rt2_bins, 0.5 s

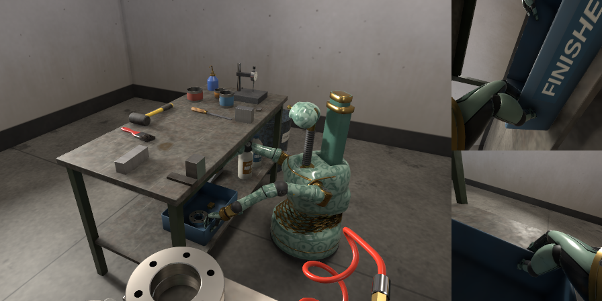R 607 -273 321, 44 30 -85, 66 -75 8, 0, tips 12 32 104, 18 43 106, 2 43 105. L 598 77 320, 36 12 -93, -65 74 -15, 0, tips 13 -32 104, 18 -43 105, 4 -44 105. Camera 854 1155 1352, -26 -84 -48, -95 30 0

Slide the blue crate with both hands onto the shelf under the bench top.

0 135 99 127 129 129 130 255 128 128 128 128 128 128 128 129 129 132 99 128 127 129 130 253 128 128 128 128 128 128 128 128 128
